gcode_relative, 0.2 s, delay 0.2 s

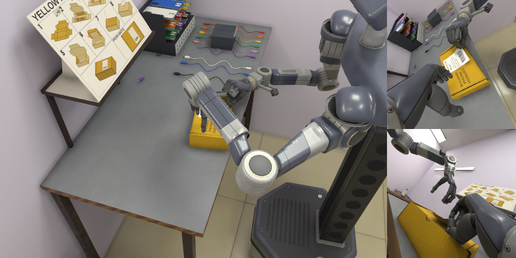R 443 -35 93, 50 72 -49, 28 40 87, 0, tips 17 38 108, 19 49 109, 7 45 63, -10 43 56, -22 41 51. L 495 118 149, -2 13 -99, -15 98 14, 76, tips 15 -2 124, 21 -92 125, 4 -92 125, -12 -92 121, -28 -94 108. Base. Camera 319 954 1005, 17 -67 -73, -97 -23 -2

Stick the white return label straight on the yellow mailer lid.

T1 G91 G1 X-0.2 Y0.3 Z0.1
T2 G91 G1 X7.0 Y-27.0 Z-6.8 A0.6 B-0.1 C-1.0 S75.9
